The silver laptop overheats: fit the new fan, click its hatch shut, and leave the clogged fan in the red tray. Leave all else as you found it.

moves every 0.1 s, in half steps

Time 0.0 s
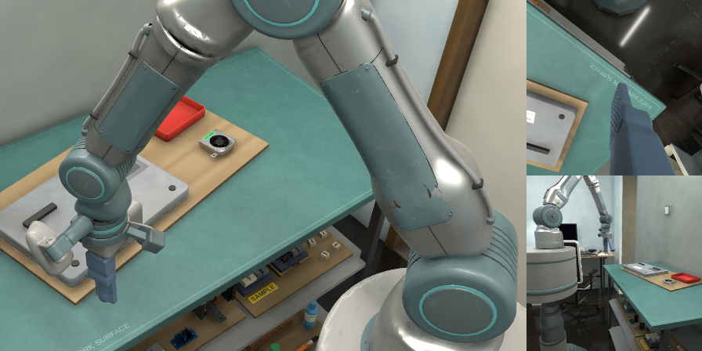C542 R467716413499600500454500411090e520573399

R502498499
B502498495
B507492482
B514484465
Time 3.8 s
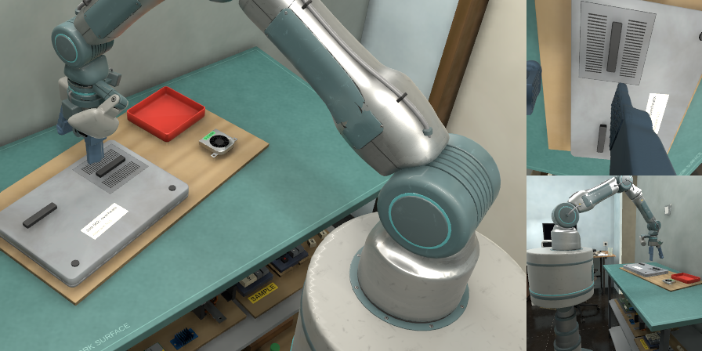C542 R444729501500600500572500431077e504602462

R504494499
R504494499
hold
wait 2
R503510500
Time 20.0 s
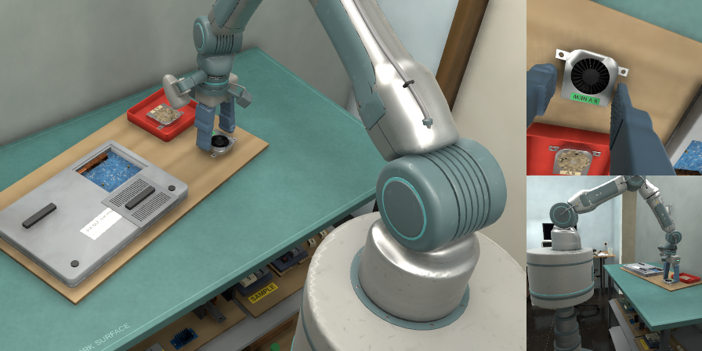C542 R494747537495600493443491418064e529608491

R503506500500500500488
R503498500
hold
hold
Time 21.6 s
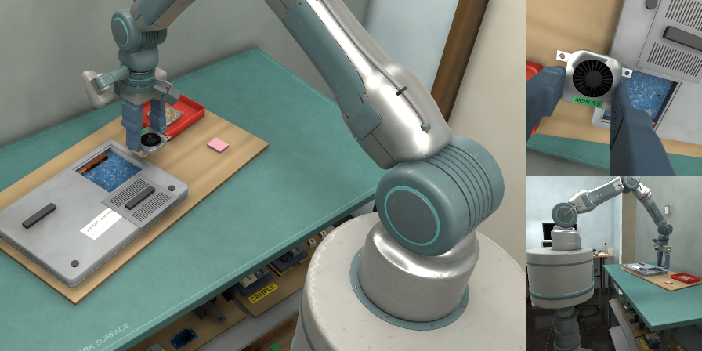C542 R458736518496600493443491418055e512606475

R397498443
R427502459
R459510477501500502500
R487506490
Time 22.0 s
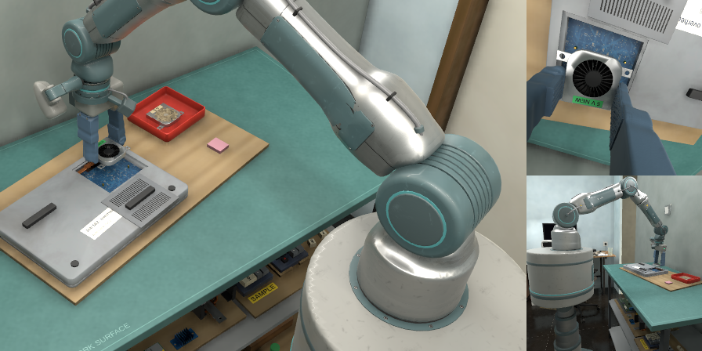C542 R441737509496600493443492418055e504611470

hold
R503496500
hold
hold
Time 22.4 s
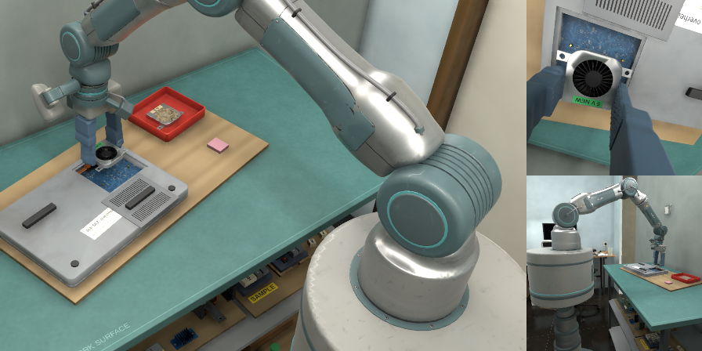C542 R441737508495600493443491418055e503612469

hold
R504496502
hold
hold
R503498500
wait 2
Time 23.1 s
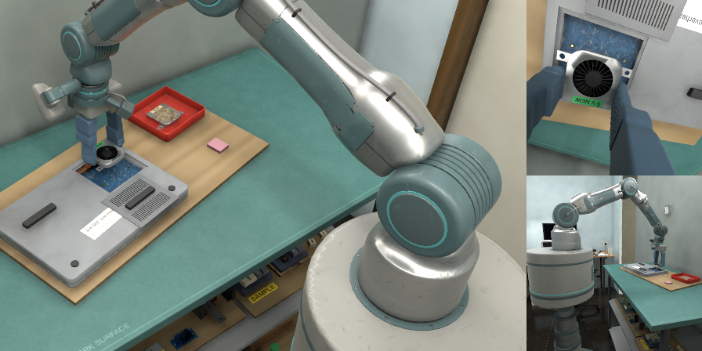C542 R441737509495600493443491418055e503612470

R507512496499500498500
R510530494497502497500
R510542494
R505538496
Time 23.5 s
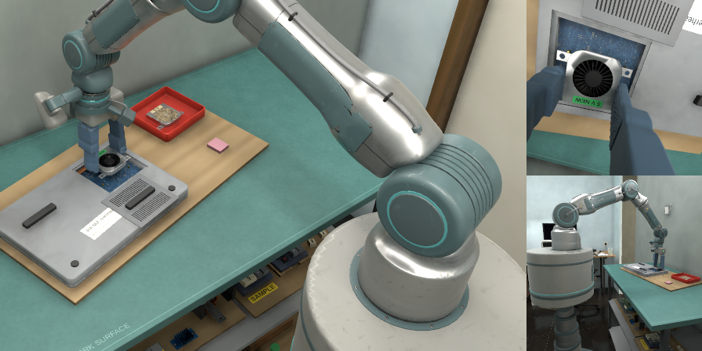C542 R442743508497600492442491419055e502615471

R503528497
R502518499
R503508500
R503502500
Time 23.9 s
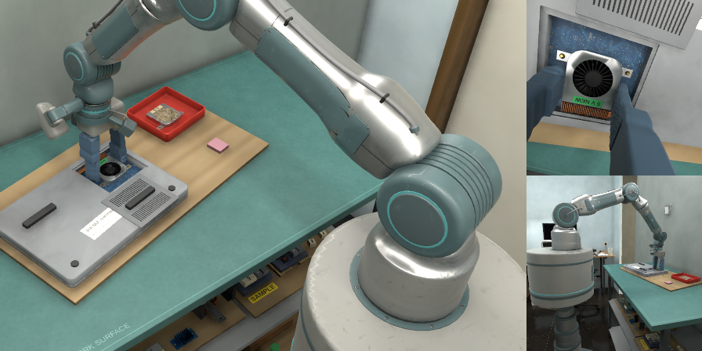C542 R442747508496600492442492419055e501618471

R503502500498500501500
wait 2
R502498499500500500510
R502496499500500500503
R500494497
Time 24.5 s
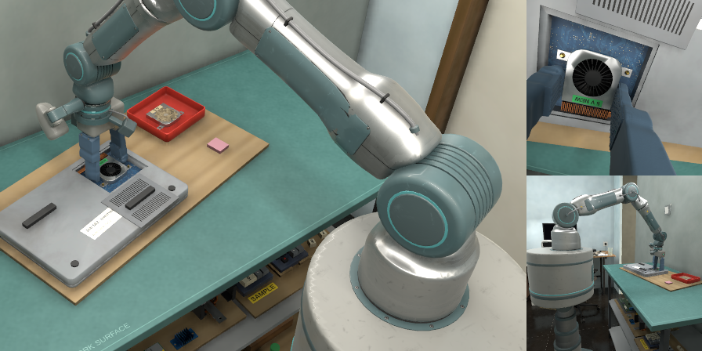C542 R442747508496600492442492419057e501618471

R503490500
R503474500
R505458496
R513444484
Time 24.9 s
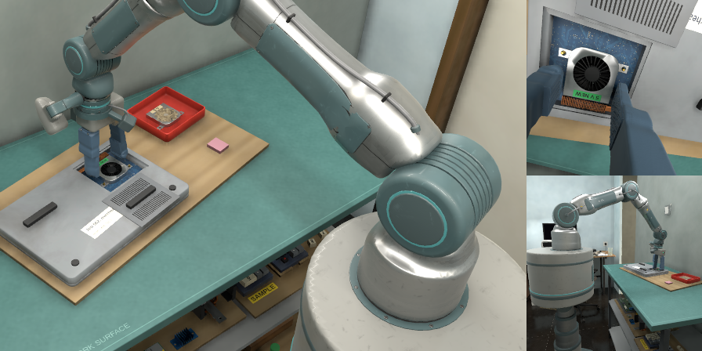C542 R442743508496600492442491419058e502615471

R525442468498498501500
R544454444
R561472424498498501519
R571482413
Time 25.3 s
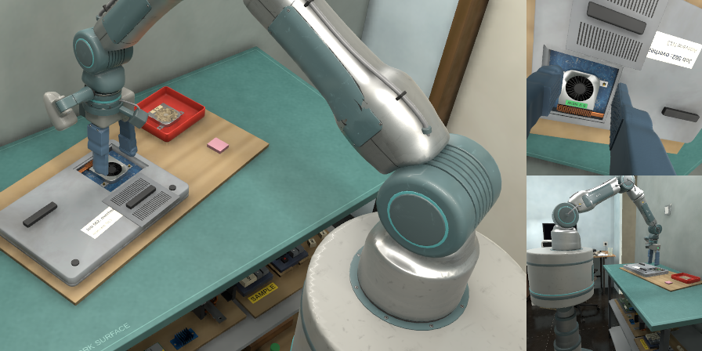C542 R450734497495600492443490418058e507601465

R568484416498498501500
R552488435498498501500
R535492457
R517496480
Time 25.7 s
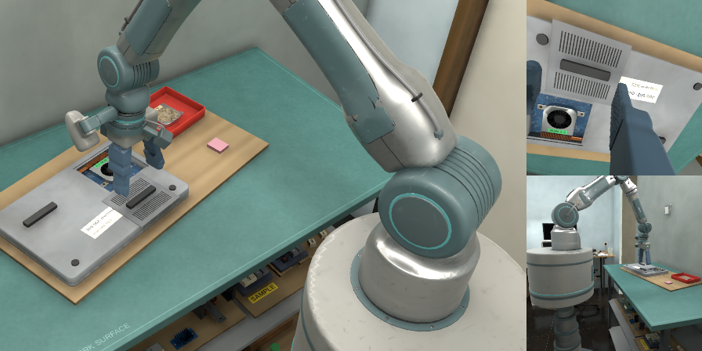C542 R461732484494599492444490418077e511591459

hold
hold
hold
R503508500
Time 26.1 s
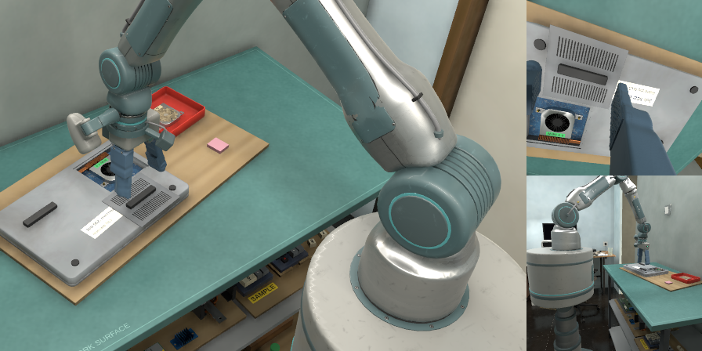C542 R462732483494599491444490418077e511591458

R503520500
R503534503500502500500
R503540503
R503538503
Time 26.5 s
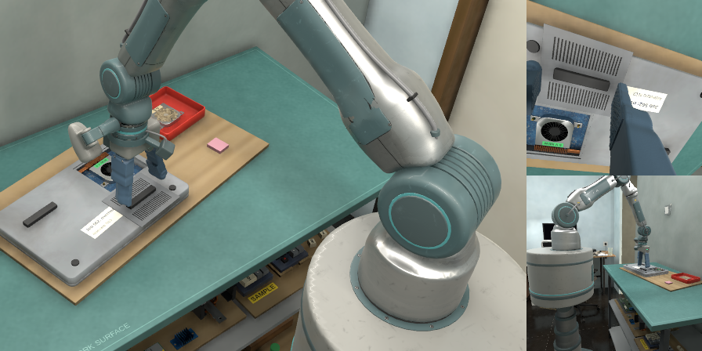C542 R462738483495599491443490418077e509595460

R504532502
R504518502
R504510499501500502494
R503502500
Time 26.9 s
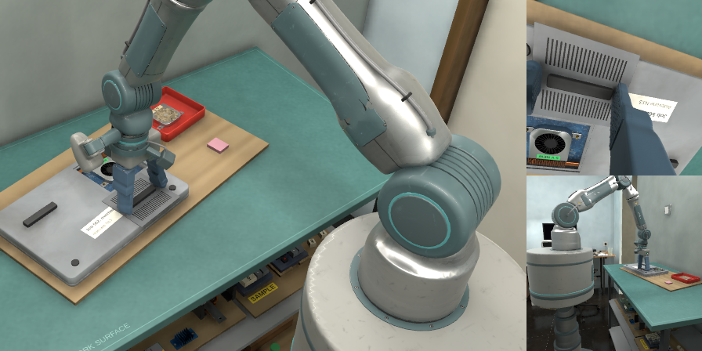C542 R462744484494599491443490418076e507598462

R504500502
hold
hold
R503500500500500500493
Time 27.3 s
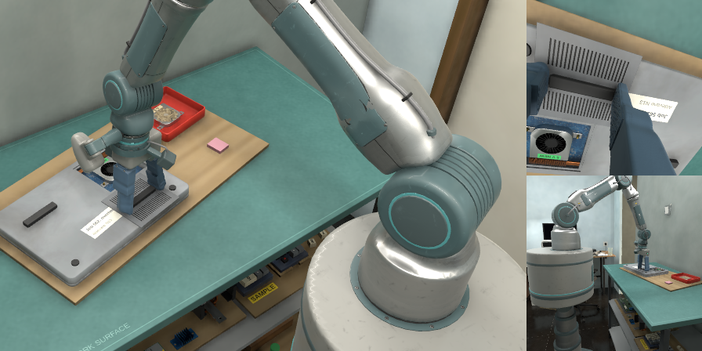C542 R462744484494599492443490418071e507598462

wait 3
R503500500500500500495
hold
R503498500
R500486503
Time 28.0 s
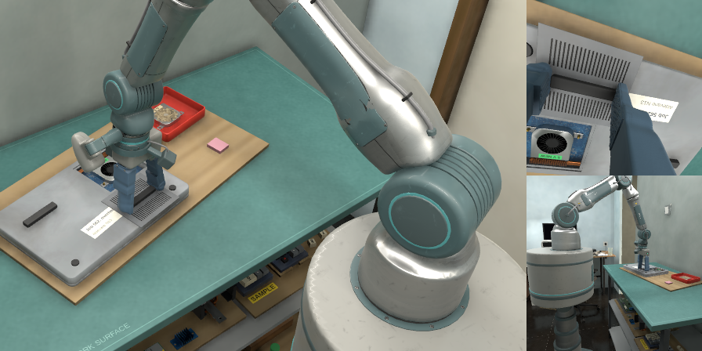C542 R462744484494599492443490418068e507598462

R492474509
R466476532
R441488554
R421500573
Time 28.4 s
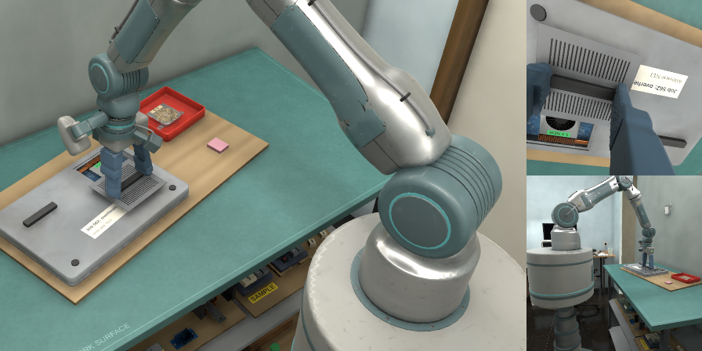C542 R453740492495599491443490418068e506600463

R418502576
R437504559
R462506535
R485504516
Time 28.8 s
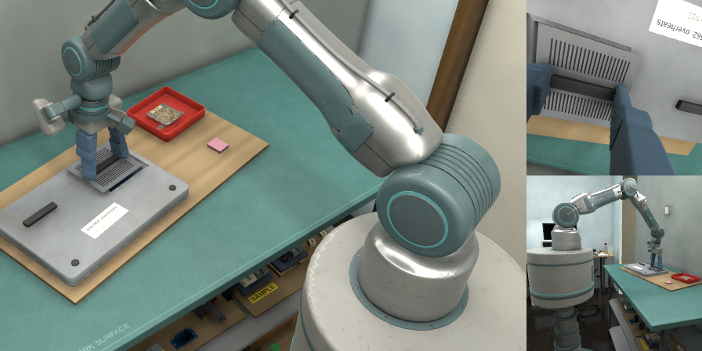C542 R441742503495599491443490418068e502612468

hold
hold
hold
R510498505498498504500
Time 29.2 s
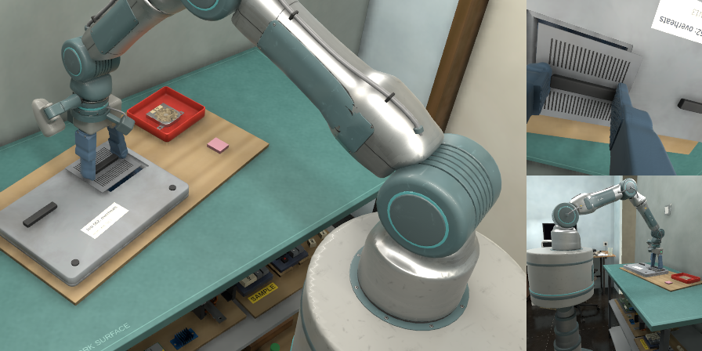C542 R441742503494599492443490418068e502612468

R516500510497498505500
R516502510497500505500
R511504504
R507504499
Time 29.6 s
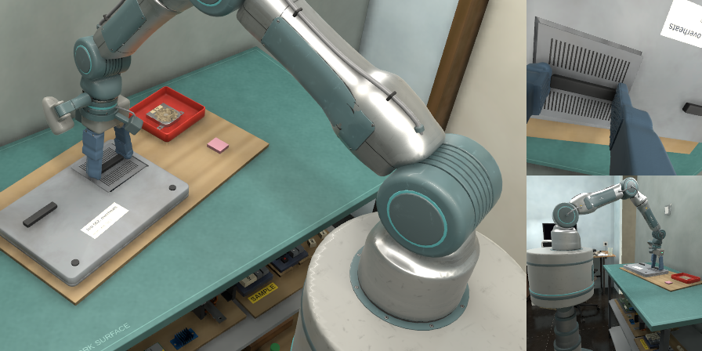C542 R444743505491599490444487418068e504612471

R507500499
R507500499
R508500500
R508500500
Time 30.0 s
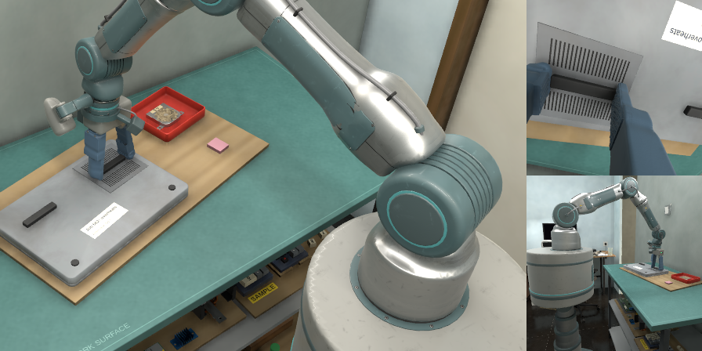C542 R444743505491599490444487418068e504612471

hold
R507502499
R507506499500500497500
R507510499
R506512497
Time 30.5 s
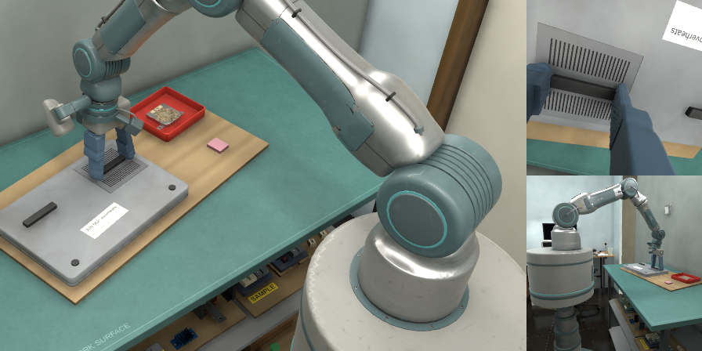C542 R445744505493599491444489418068e503612470

R507520496
R509530495
R510538494
R512542492496500498500
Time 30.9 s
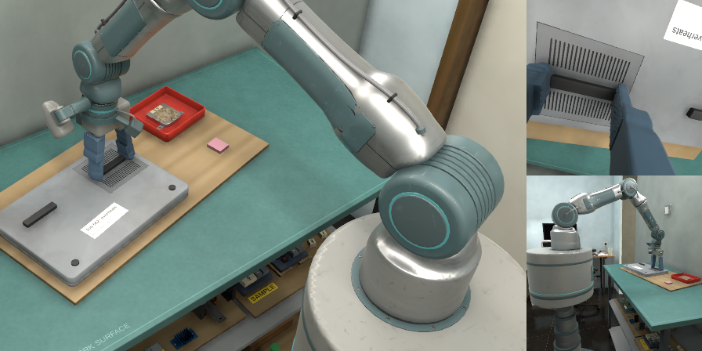C542 R444744505493599493444490418068e503613470

R512544492
R512540492
R509528495
R507514496495500497500
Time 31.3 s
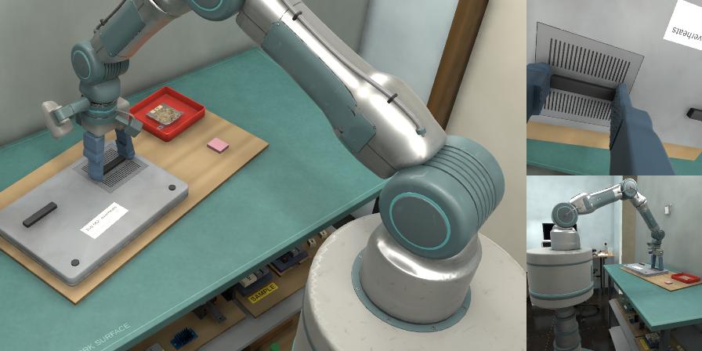C542 R444744505494599492444490418068e503613470

R506502498
R504494499497500497500
R504492499
hold
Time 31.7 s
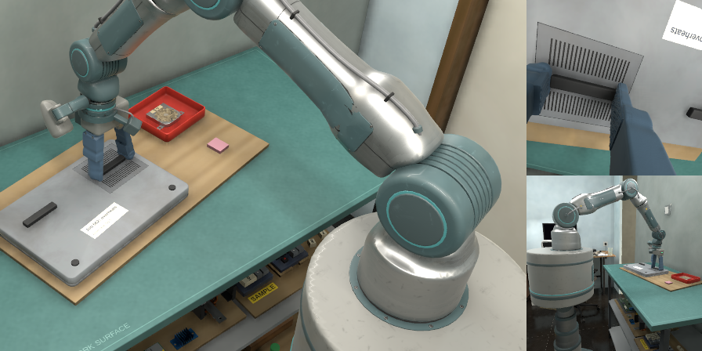C542 R444744505495599491443489418068e503613470

hold
R504496499500498500510
R503496497500498500505
hold
R502492499
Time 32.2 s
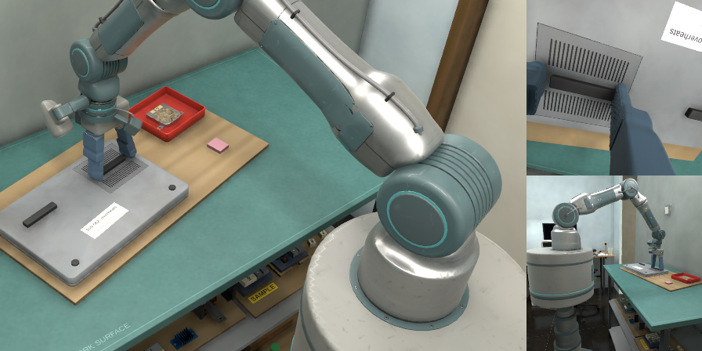C542 R445744505495599491444489418074e503613470

R500476500
R502458499
R503438500
R503426500
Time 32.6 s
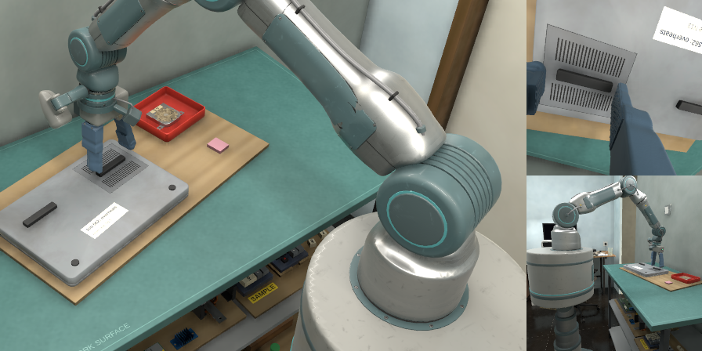C542 R445737505495599491444489418074e505608469

R501412502
R503408500500500500516
R503424500
R503450500
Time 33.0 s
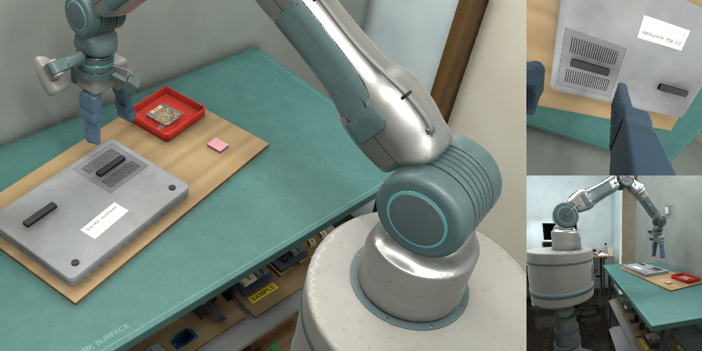C542 R445719505494599491444490418081e509598465

R503476500
hold
hold
hold
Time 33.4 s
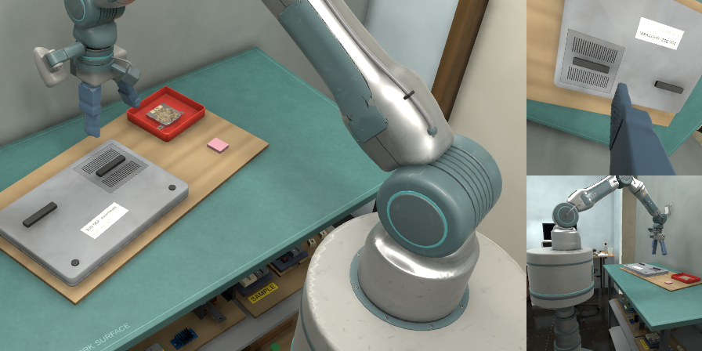C542 R445717505495599491444489418090e510597465

hold
hold
hold
hold
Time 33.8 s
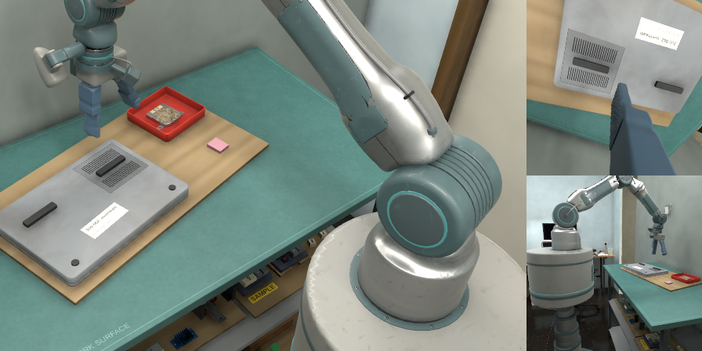C542 R445717505495599491444489418090e510597465

hold
hold
hold
hold
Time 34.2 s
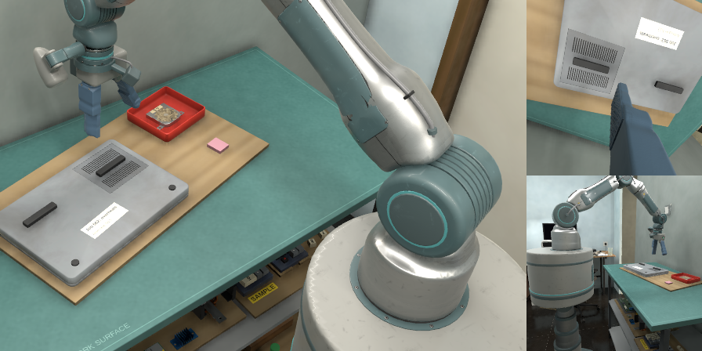C542 R445717505495599491444489418090e510597465

done
